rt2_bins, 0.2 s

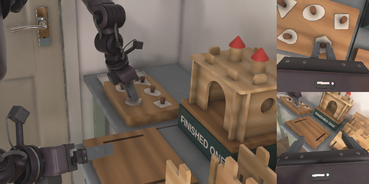R 391 -86 188, 44 85 -30, 85 -30 43, 110. L 364 425 65, 29 27 -92, 69 -73 0, 17. Base. Camera 631 -692 629, -20 88 -43, 97 22 1

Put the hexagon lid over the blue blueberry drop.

0 128 128 128 128 128 128 0 128 128 123 128 128 128 228 128 128 128
